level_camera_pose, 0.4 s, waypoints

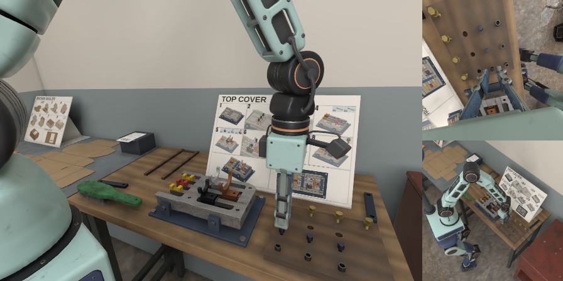R 131 305 366, -1 100 0, -45 -1 -89, 22. Base. Camera 360, -2 34 94, 100 6 0
R533576341499600500455499411022 B500500500

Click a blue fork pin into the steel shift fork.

R533582342499600500455500411022
